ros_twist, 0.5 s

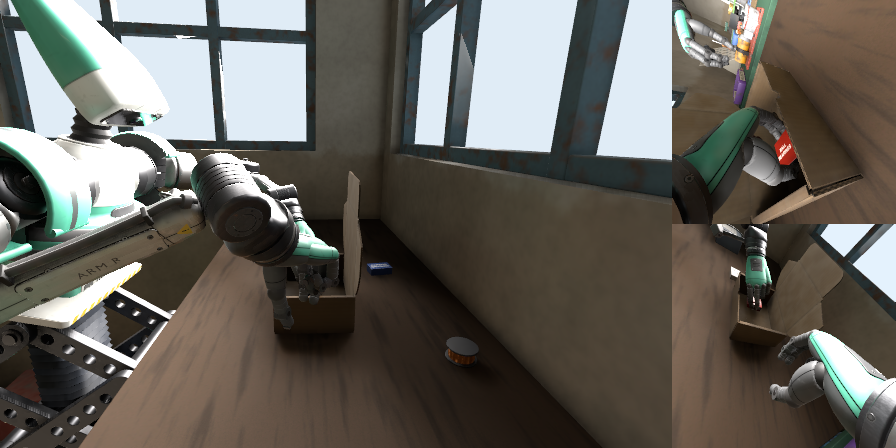R 495 -292 135, 7 15 -99, 50 85 17, 40, tips 15 19 124, 23 74 125, 6 75 125, -10 40 66, -21 39 60. L 517 9 35, 46 -2 -89, 3 100 0, 45, tips 15 -15 124, 23 -76 126, 7 -76 125, -10 -42 56, -22 -42 51. Base. Camera 509 -704 360, 8 96 -25, 100 -8 2

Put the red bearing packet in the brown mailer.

right_twist: {linear: {x: 0.000, y: 0.000, z: 0.000}, angular: {x: 0.00, y: 0.00, z: 0.00}}
right_gripper: {position: 0.041}
right_thumb: {thumb_x: 0.000, thumb_y: 0.000, thumb_z: 0.000}
right_index: {index_x: 0.000, index_y: 0.000, index_z: 0.000}
right_middle: {middle_x: 0.000, middle_y: 0.000, middle_z: 0.000}
right_ring: {ring_x: 0.000, ring_y: 0.000, ring_z: 0.000}
right_little: {little_x: 0.000, little_y: 0.000, little_z: 0.000}
left_twist: {linear: {x: 0.000, y: 0.000, z: -0.011}, angular: {x: 0.00, y: 0.00, z: 0.00}}
left_gripper: {position: 0.031}
left_thumb: {thumb_x: -0.002, thumb_y: 0.025, thumb_z: 0.004}
left_index: {index_x: 0.002, index_y: -0.013, index_z: 0.002}
left_middle: {middle_x: 0.000, middle_y: -0.013, middle_z: 0.004}
left_ring: {ring_x: 0.000, ring_y: 0.000, ring_z: 0.000}
left_little: {little_x: 0.000, little_y: 0.000, little_z: 0.000}
cmd_vel: {linear: {x: 0.000, y: 0.000}, angular: {z: 0.000}}
